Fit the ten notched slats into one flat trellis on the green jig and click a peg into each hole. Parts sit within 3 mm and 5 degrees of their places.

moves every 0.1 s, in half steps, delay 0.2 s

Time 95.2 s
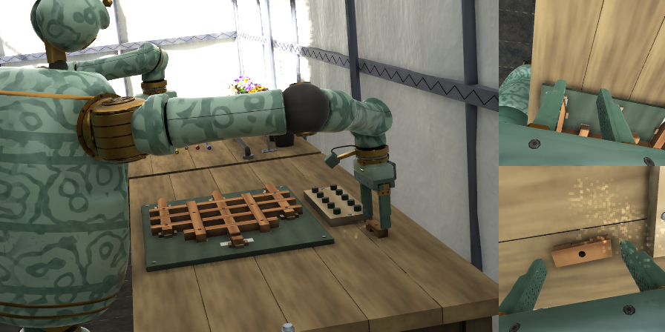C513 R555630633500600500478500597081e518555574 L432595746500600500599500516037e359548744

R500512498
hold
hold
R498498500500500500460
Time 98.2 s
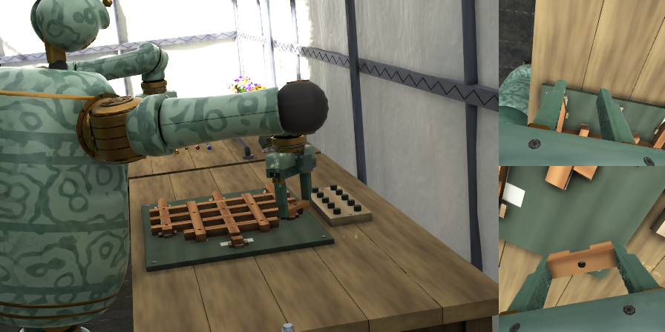C513 R508617632500600500574500568069e517552561 L432595746500600500599500516037e359548744

R414504498502554502500
R414508498502552500500e503512528
R422514497500544500500
R433520499500534502500
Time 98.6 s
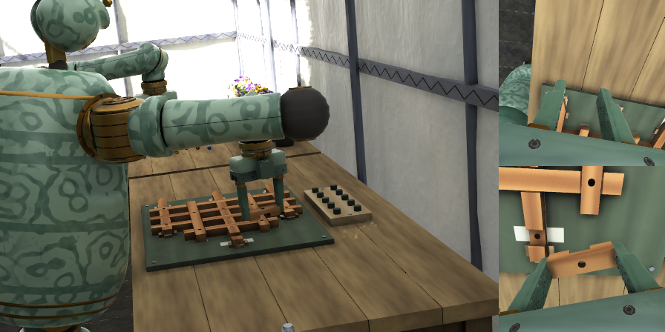C513 R491618631501600500594499534069e517555565 L432595746500600500599500516037e359548744

R453524499500520502500
R471526498500510502500
R487516498
R496506499500502500500
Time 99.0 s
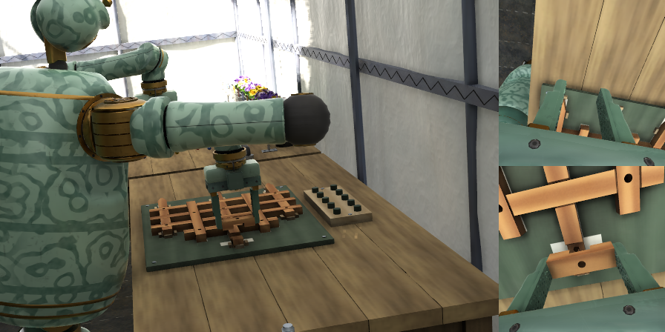C513 R480623631500600500598500518069e518559570 L432595746500600500599500516037e359548744

hold
hold
R500506498
R499514496498500500500
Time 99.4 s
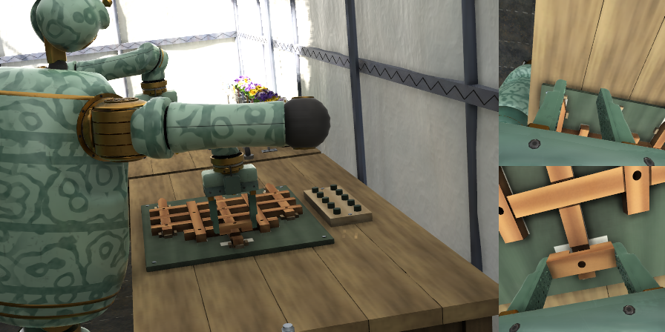C513 R480624631500600500599500517069e518560570 L432595746500600500599500516037e359548744

R499518496
R500518498
R500516498
R500516500
